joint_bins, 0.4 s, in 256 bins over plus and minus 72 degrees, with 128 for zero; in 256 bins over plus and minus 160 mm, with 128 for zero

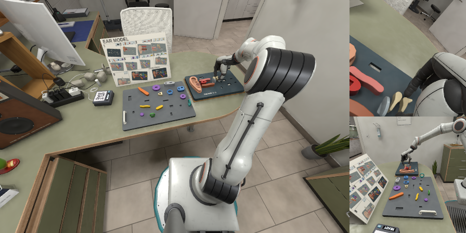R joints 21 26 87 22 46 -68, 733 -158 54, 1 1 -100, 97 23 1, 21, tips 21 37 176, 22 96 178, 10 64 89, -14 60 80, -31 60 72. Torso joints 297. Camera 13 156 602, 56 0 -83, 0 -100 0

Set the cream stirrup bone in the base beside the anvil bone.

127 124 126 122 133 133 39 128 128 128 128 129 128 128 125 136 128 127 134 128 126 135 128
